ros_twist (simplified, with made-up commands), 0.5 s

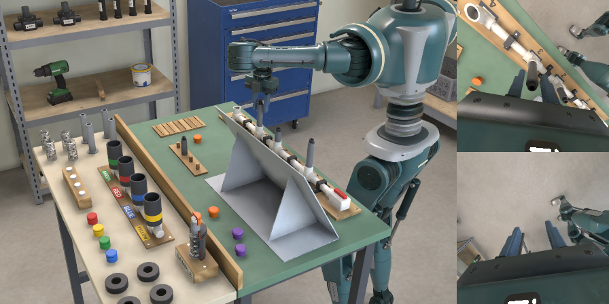R 269 -380 150, -1 0 -100, -96 27 1, 50. L 422 200 137, 1 1 -100, -96 -27 -1, 32. Base. Camera -743 1464 997, 62 -59 -52, -69 -73 1

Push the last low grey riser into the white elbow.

right_twist: {linear: {x: 0.000, y: 0.000, z: 0.000}, angular: {x: 0.00, y: 0.00, z: 0.00}}
right_gripper: {position: 0.050}
left_twist: {linear: {x: 0.001, y: 0.001, z: 0.037}, angular: {x: 0.00, y: 0.00, z: 0.00}}
left_gripper: {position: 0.042}
cmd_vel: {linear: {x: 0.000, y: 0.000}, angular: {z: 0.000}}
